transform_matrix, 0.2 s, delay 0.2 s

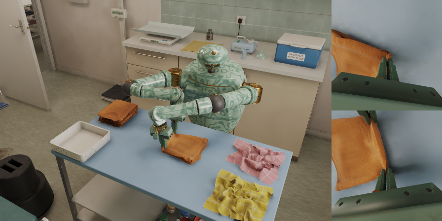R 424 -96 37, 26 10 -96, 1 -100 -10, 5. L 562 -89 37, -11 9 -99, 1 -100 -9, 5. Base. Camera 1617 509 1001, -75 -41 -52, -48 88 -2
right matrix: 0.966 0.006 0.257 0.424 -0.019 -0.995 0.096 -0.096 0.257 -0.097 -0.962 0.037; gripper: 0.005
left matrix: 0.994 0.010 -0.107 0.562 0.019 -0.996 0.088 -0.089 -0.105 -0.090 -0.990 0.037; gripper: 0.005
base: 0.000 0.000 0.000

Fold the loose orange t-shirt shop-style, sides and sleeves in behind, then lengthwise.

right matrix: 0.966 0.007 0.260 0.423 -0.017 -0.996 0.089 -0.103 0.259 -0.090 -0.962 0.031; gripper: 0.000
left matrix: 0.995 0.010 -0.103 0.562 0.019 -0.997 0.081 -0.095 -0.102 -0.082 -0.991 0.032; gripper: 0.000
